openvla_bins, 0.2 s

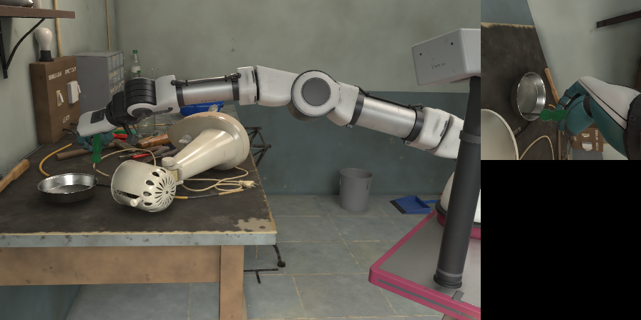R -367 -36 1105, -18 48 86, -98 -9 -16, 10, tips 9 33 123, 22 62 125, 4 56 125, -12 50 120. Camera 457, 3 -95 -30

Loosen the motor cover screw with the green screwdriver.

131 127 126 127 129 123 0 129 128 129 128 128 128 128 128 128 128 128 128
